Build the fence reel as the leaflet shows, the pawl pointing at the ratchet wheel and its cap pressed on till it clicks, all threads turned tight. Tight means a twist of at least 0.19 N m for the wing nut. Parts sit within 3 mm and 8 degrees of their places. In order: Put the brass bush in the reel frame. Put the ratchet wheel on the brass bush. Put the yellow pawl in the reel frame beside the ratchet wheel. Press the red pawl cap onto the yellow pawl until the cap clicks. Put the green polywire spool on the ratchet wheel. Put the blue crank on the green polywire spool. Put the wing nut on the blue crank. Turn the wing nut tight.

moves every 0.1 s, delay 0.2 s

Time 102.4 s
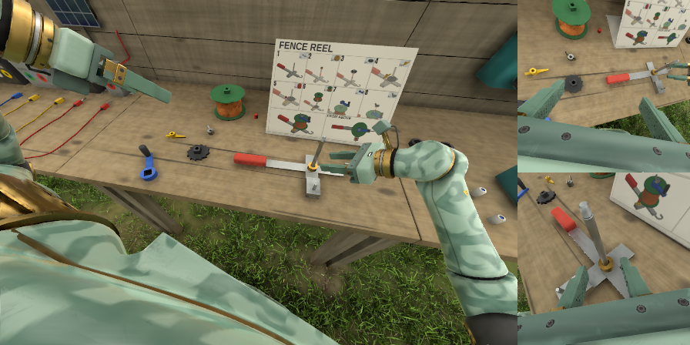C553 R546596331437558552564500577048e594591236 L444546332546575547582485444110e379563295

hold
hold
B501498501
B504494503
B509487506
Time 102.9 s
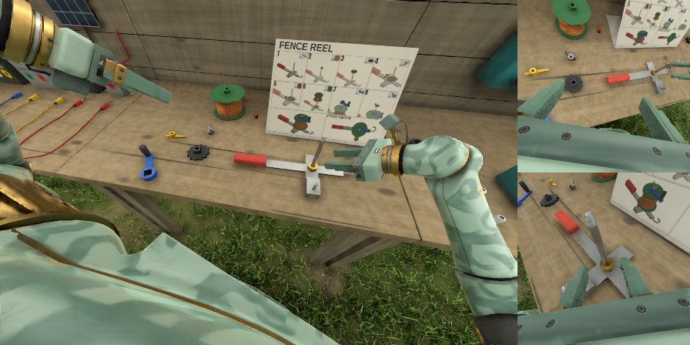C553 R546593331437558552563500577048e595589236 L444546332546575547582485445110e379563295

B514480510
B518474513
R501500500 B521470515
B524466517
B526463518
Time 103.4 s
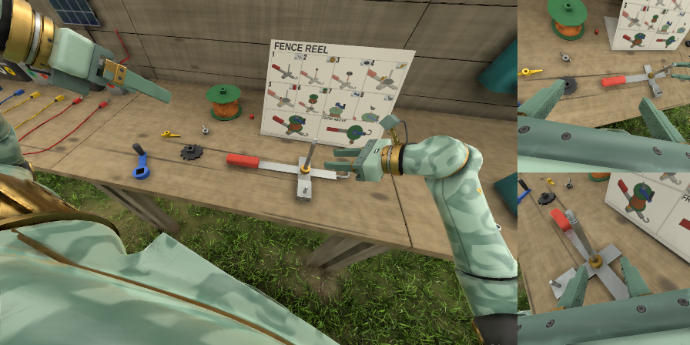C553 R546593331437558552563500577048e593589235 L444546332546575547582485444110e377563295

B528460520
B528460520
B527462519
B525464518
B523467516
